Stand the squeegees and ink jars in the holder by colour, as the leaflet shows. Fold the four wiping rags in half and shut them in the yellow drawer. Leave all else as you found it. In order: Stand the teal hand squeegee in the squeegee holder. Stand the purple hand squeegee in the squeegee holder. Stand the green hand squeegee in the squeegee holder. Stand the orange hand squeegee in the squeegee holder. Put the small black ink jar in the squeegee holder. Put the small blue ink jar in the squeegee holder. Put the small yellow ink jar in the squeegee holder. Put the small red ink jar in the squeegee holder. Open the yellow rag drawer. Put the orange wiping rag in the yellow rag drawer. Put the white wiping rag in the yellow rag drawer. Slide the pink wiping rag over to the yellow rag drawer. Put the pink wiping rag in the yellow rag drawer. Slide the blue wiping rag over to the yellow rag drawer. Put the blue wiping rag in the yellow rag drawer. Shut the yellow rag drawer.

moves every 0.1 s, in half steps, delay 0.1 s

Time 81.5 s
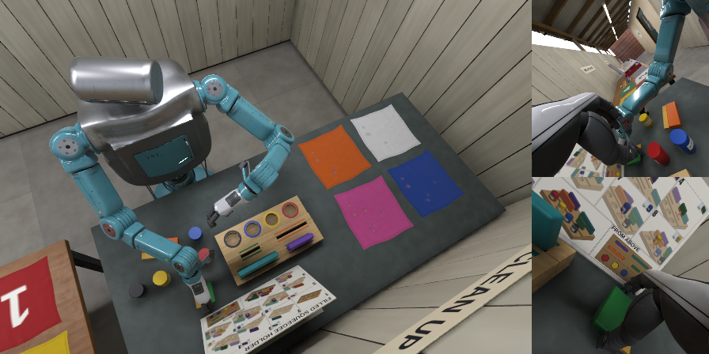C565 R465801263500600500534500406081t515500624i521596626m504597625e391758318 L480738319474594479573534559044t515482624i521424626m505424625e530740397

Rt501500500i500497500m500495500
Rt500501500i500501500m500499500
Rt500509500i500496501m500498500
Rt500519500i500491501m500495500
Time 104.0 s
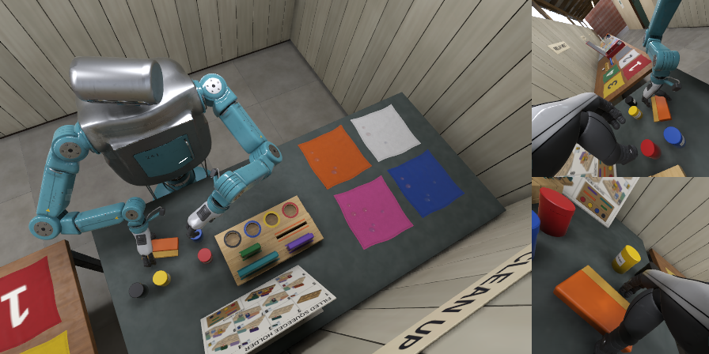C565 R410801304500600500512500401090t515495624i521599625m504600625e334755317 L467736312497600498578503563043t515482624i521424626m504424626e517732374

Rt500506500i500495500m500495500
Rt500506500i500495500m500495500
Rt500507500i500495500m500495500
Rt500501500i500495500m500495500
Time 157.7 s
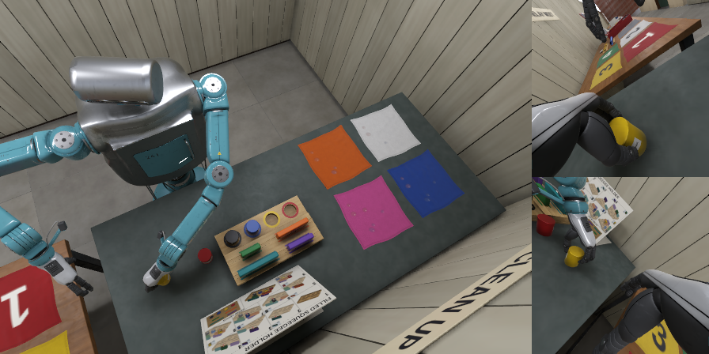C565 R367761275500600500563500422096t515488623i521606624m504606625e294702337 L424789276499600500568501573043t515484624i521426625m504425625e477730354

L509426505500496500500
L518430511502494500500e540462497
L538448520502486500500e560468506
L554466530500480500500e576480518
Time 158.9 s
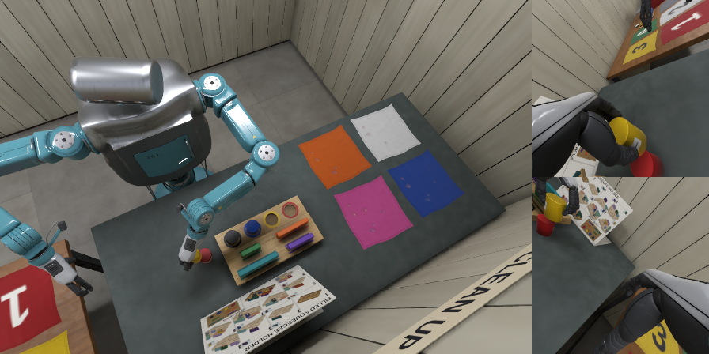C565 R367761275500600500563500422096t515488623i521606624m504606625e294702337 L457769295500600499531501595043t515484624i521426625m504425625e517721369

L580498546502470500500e552492556
L582498545502468500500e548496557
L582500545502468500500e544498560
L580500546500470500500e541498562
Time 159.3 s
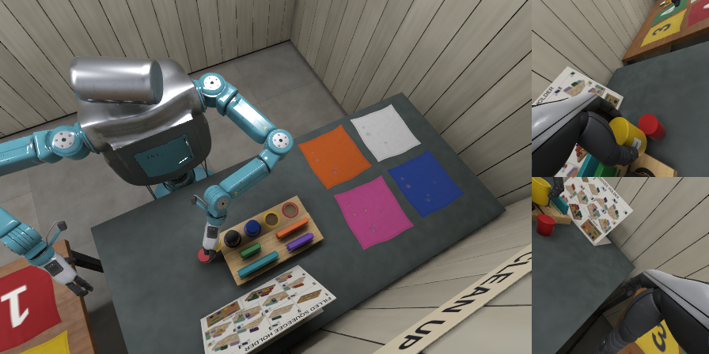C565 R367761275500600500563500422096t515488623i521606624m504606625e294702337 L474769305500600500508500600043t515484624i521426625m504425625e529720381

L578498546500470500500e537496563
L580500546502470500500e532496562
L580500546502470500500e528494560
L582500545502468498500e524494561
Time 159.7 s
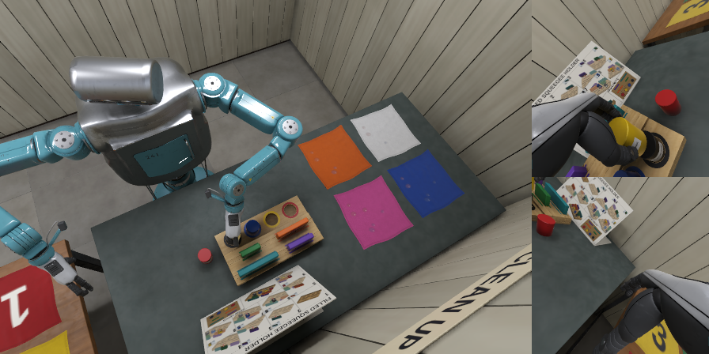C565 R367761275500600500563500422096t515488623i521606624m504606625e294702337 L492769315499600500486500599043t515484624i521426625m504425625e537720395

L580498546500468498500e523492565
L580498546500470500500e518490562
L580500546502470500500e516490560
L578502544502470500500e511492557
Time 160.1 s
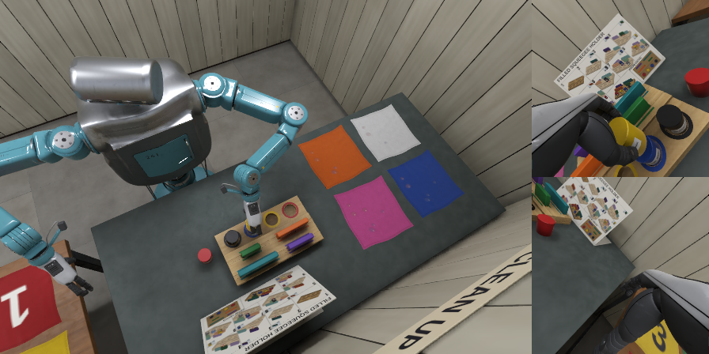C565 R367761275500600500563500422096t515488623i521606624m504606625e294702337 L509769325500600500463500593043t515484624i521426625m504425625e542718409

L571506539500472500500t502483497i500510498e506496550
L560512535500478500500e503498540
L542522523500484498500e503500530
L525532514502490498500
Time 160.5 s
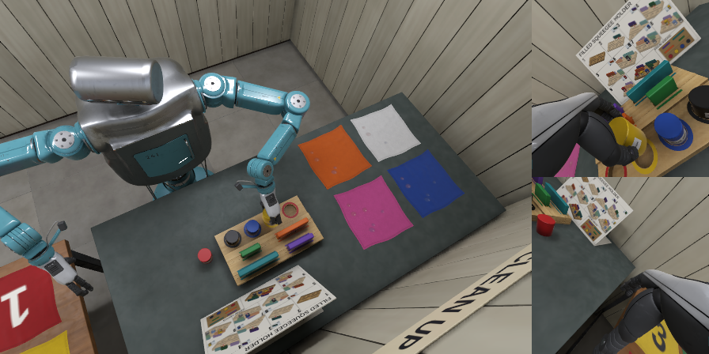C565 R367761275500600500563500422096t515488623i521606624m504606625e294702337 L524771333500600500445500584043t516484624i521426625m504426625e543717420

L511540506
L502544502
L500542500
L500536500
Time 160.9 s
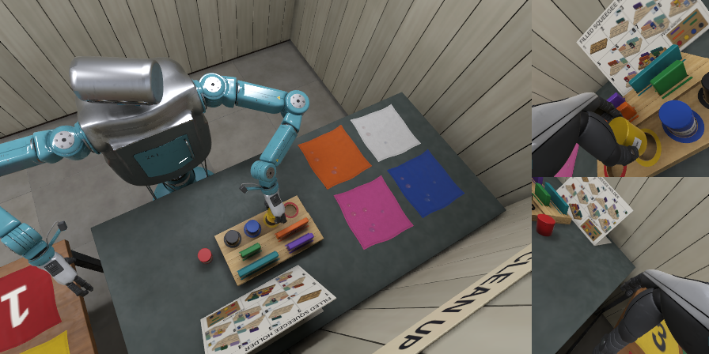C565 R367761275500600500563500422096t515488623i521606624m504606625e294702337 L528779335500600501442500581043t516484624i521426625m504426625e543720422

L500524500
L498514500
hold
hold
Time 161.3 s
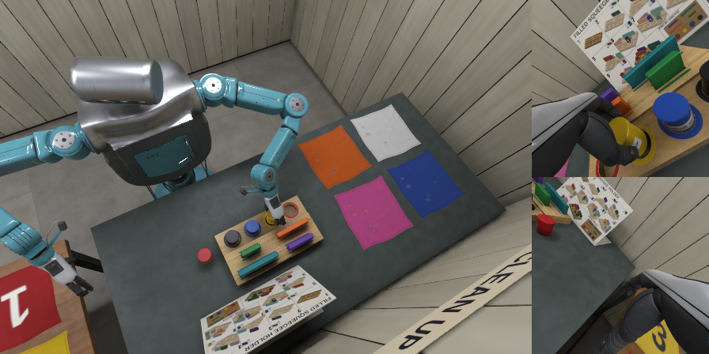C565 R367761275500600500563500422096t515488623i521606624m504606625e294702337 L528785335501600501442500581043t516484624i521426625m504426625e543722421

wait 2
L500502498
L500504498
L500504500
L500504500
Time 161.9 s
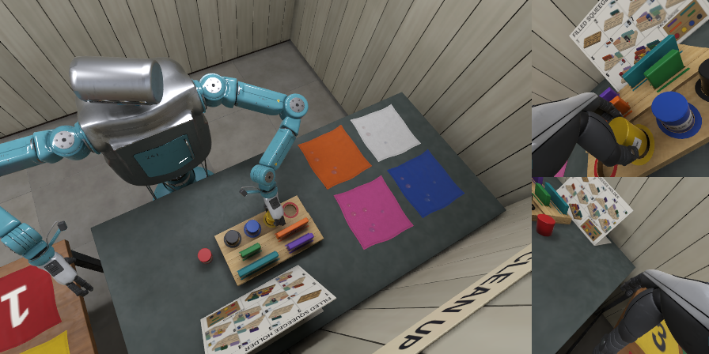C565 R367761275500600500563500422096t515488623i521606624m504606625e294702337 L528785335501600501442500581043t516484624i521426625m504426625e543723421

L500506500
L500506500
L500504500
L500504500
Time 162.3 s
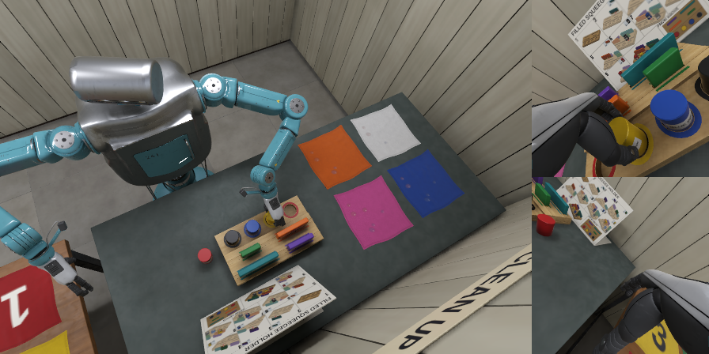C565 R367761275500600500563500422096t515488623i521606624m504606625e294702337 L528787335501600501442500581043t516484624i521426625m504426625e542723421

L500506500
L500506500
L500506500
L500506500
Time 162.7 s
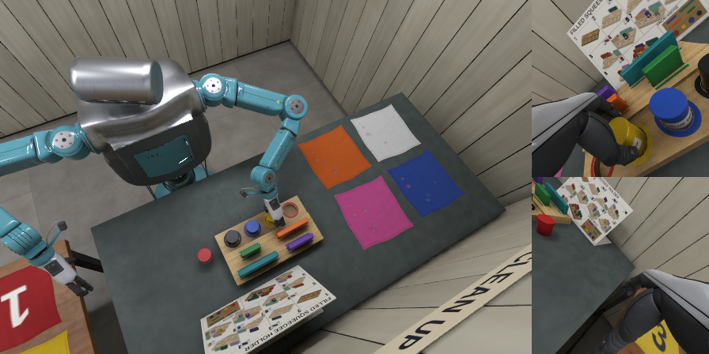C565 R367761275500600500563500422096t515488623i521606624m504606625e294702337 L528788335501600501442500581043t516484624i521426625m504426625e542724421

L500504500
L500504500
L500506500
L500506500
